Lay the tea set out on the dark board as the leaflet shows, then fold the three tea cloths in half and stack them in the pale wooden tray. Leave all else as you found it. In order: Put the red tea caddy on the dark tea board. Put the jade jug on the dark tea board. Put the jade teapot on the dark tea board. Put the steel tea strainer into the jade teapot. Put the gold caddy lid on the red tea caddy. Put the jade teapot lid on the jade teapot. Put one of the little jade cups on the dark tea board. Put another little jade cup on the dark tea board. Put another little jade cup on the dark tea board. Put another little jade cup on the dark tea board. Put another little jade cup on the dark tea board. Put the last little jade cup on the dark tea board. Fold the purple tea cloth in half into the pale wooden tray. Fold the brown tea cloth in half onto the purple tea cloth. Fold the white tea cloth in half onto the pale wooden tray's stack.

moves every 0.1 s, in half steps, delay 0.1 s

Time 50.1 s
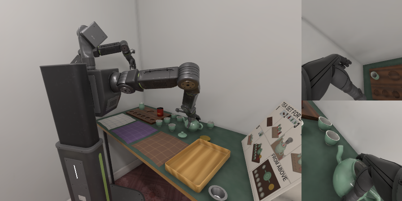C515 R566611478500600500560500580081t513469589i518610590m503610591r489611588l474603572e540516405 L460509567500600500470500404080t513510603i518411604m503410605r489410602l476412586e379479527

R499496498
hold
R500496500
hold
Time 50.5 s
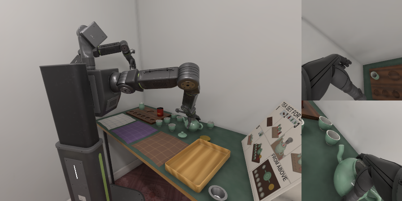C515 R566611478500600500560500580081t513469589i518610590m503610591r489611588l474603572e540516405 L460509567500600500470500404080t513510603i518411604m503410605r489410602l476412586e379479527

hold
hold
R497498497
R495500494
R494500492
